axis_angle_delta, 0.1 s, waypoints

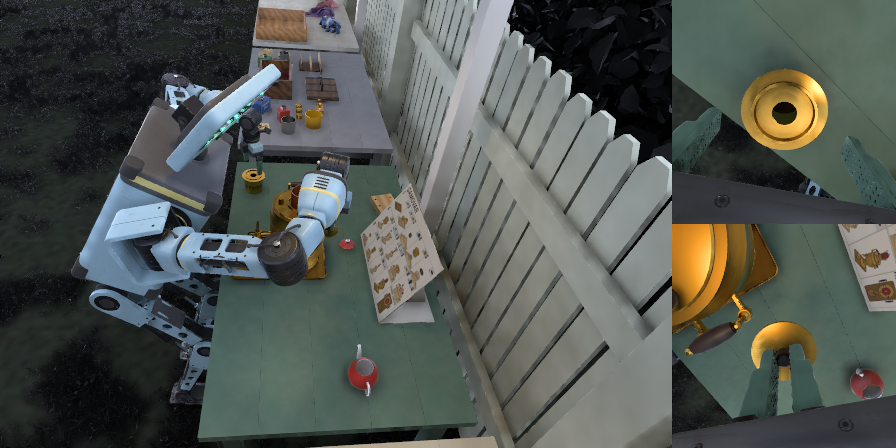R 510 -97 316, 1 0 -100, 97 -26 1, 12. L 249 476 129, 0 0 -100, 50 -87 0, 110. Base. Camera 371 -1015 1155, 13 73 -67, 99 -9 9

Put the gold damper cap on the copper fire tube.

right position: -2.5 5.2 2.6; rotation: -0.28 0.96 0.03 0.7; gripper: 0.0
left position: 0.0 0.0 0.0
base: 0.0 0.0 0.0
